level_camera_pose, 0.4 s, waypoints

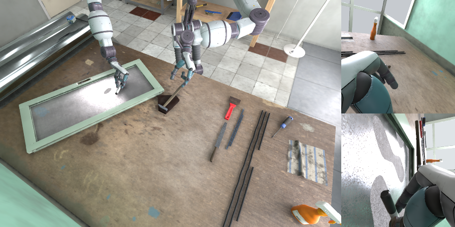R -368 990 908, -20 70 -69, 96 1 -26, 3, tips 22 40 153, 25 71 156, 9 56 79. L 45 764 741, -54 66 -53, -69 0 72, 42, tips 21 -15 153, 22 -101 155, 9 -54 92. Camera 1018, 0 83 56, 100 0 0
R408748477480570431596501474003t500500500i500500500m500500500 L511691435446566447431500572042t500500500i500500500m500500500

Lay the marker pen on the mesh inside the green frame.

R408749477480570431596501473000t502505498i500495498m500499503 L511691435446566448431500572042i499500500
